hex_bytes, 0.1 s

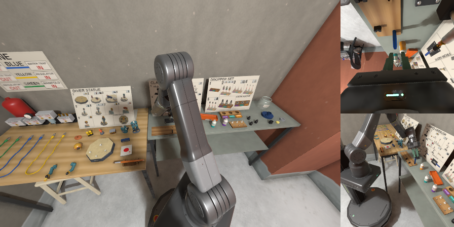R 100 584 594, 68 73 7, -10 0 99, 20. Base. Head 36 42. Camera 681, 0 67 74, 100 0 0

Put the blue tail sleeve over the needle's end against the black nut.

80D7EE81C8077DC7FBD04800800800800800
